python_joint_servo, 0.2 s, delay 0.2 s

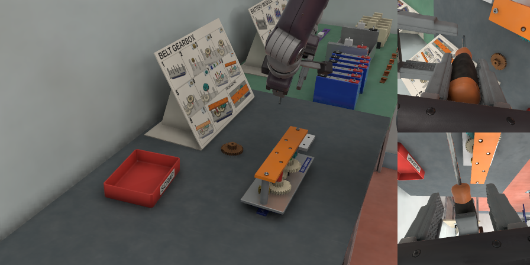R joints -1 17 36 99 64 45 -153, 421 -39 1098, 4 64 -77, -98 -12 -15, 60. L joints -4 13 43 104 90 44 -74, 418 5 1102, 19 -72 -67, 3 69 -73, 33. Torso joints 854. Base. Camera 127 1055 1541, 38 -79 -47, -90 -45 2
right.servo_j([-0.022, 0.304, 0.631, 1.731, 1.122, 0.784, -2.675])
right.gripper.move(0.060)
left.servo_j([-0.076, 0.224, 0.745, 1.813, 1.566, 0.777, -1.288])
left.gripper.move(0.033)
torso.move(0.854)
base.move(0.000, 0.000, 0.000)

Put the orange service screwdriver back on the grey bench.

right.servo_j([-0.060, 0.338, 0.673, 1.696, 1.205, 0.758, -2.735])
left.servo_j([-0.075, 0.223, 0.745, 1.813, 1.565, 0.777, -1.288])
left.gripper.move(0.022)
